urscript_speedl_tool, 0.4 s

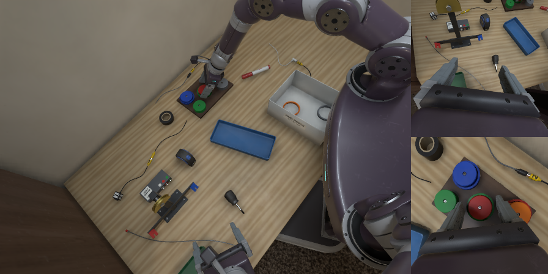R -119 801 615, -49 87 -4, -8 0 100, 72. L -58 621 9, -31 73 61, 90 3 43, 94. Base. Camera 842, -12 90 42, 99 14 0

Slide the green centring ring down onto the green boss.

speedl(in_tool([-0.009, 0.002, 0.016, 0.00, 0.00, 0.00]), a=5) # right
rq_move(59) # right
speedl(in_tool([0.000, 0.000, 0.000, 0.00, 0.00, 0.00]), a=5) # left
rq_move(0) # left
set_base([0.000, 0.000, 0.000])
